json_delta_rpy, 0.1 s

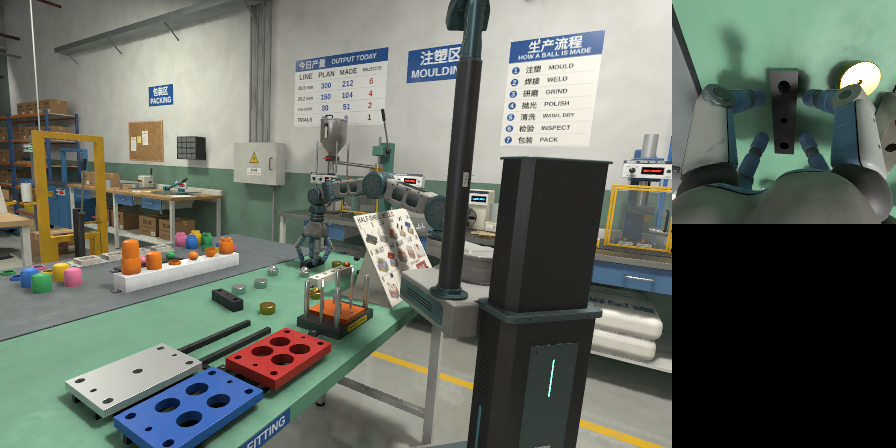R 673 345 837, 7 4 -100, -100 4 -7, 72, tips 0 -46 157, 45 0 158, 0 45 158, -46 0 158. Base. Camera -813 650 1207, 96 -26 -15, -25 -97 5

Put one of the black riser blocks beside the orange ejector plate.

{"arm": {"position": {"x": -0.2, "y": 0.2, "z": -0.9}}}
